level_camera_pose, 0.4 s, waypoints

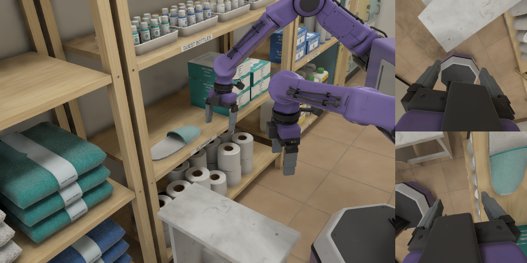R 42 644 1131, -12 98 -13, -77 -1 64, 94. L 195 566 780, 0 100 0, -10 0 100, 94. Camera 1282, -3 51 86, 100 6 0
R510661533488598487423499564094 L549642445500600500490500600094

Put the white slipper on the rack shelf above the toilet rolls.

R511661532489598487423500564094
